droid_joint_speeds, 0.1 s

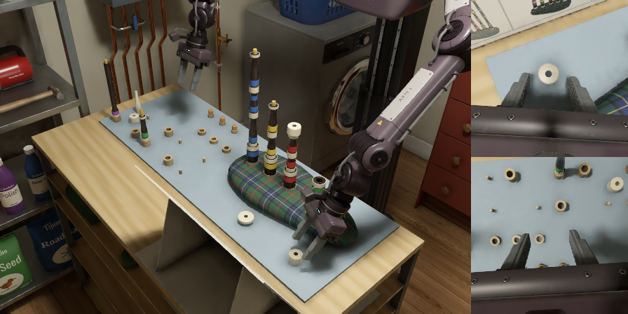R joints 94 66 -124 101 -42 -15 119, 510 -347 194, 35 1 -94, 2 -100 0, 56. L joints 69 35 -121 52 -16 8 95, 641 290 60, 43 -21 -88, -44 -90 0, 56. Torso joints 929. Base. Camera 1260 769 903, -52 -61 -60, -76 65 0

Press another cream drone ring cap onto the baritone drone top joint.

[-0.01, -0.01, 0.00, -0.02, 0.01, 0.01, 0.00, 0.50, -0.30, -0.41, 0.06, -0.74, 0.08, 0.27, -0.01, 0.49, 0.001, 0.000, 0.000, 0.00]
